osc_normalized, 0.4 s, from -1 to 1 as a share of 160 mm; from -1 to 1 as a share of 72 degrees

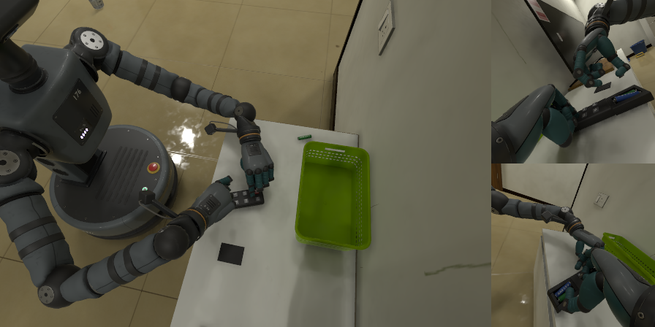R 472 -101 50, -11 34 -93, 55 80 23, 25, tips 17 19 107, 16 74 108, 6 44 74, -10 40 66, -22 39 59. L 565 -65 27, 19 -60 -77, -37 69 -63, 0, tips 21 -44 80, 17 -48 125, 6 -44 74, -10 -40 66, -23 -39 59. Camera 614 -332 714, -11 45 -88, 98 20 -2

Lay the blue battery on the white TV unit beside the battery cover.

[0.019, 0.014, -0.029, -0.069, -0.080, 0.198, 0.58, -0.003, -0.017, 0.000, 0.004, -0.026, 0.002, 0.000, 0.000, 0.000, 0.000, 0.000, -0.006, 0.000, 0.000, 0.000, 0.000, 0.000, 0.000, 0.000, 0.000, 0.000, 1.00, 0.000, 0.000, 0.000, -0.007, -0.016, 0.004, 0.000, 0.000, 0.000, 0.000, 0.000, 0.000, 0.000, 0.000, 0.000]
